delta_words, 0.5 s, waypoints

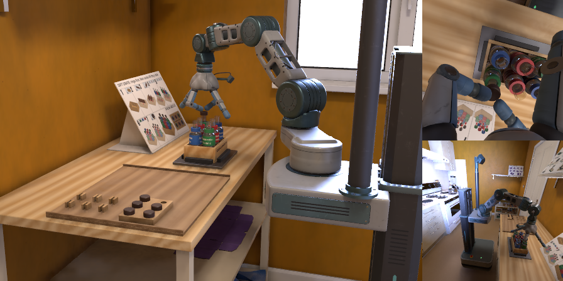R -22 375 1877, -1 100 0, -73 0 -68, 12, tips 0 -15 127, 124 0 138, 0 15 127, -124 0 138. Base. Camera 1331, 0 25 97, 100 -1 0

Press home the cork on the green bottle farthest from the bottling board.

R down 25 tipaway 0 open 2t500500501i500500500m500502501r500500500 B500500500
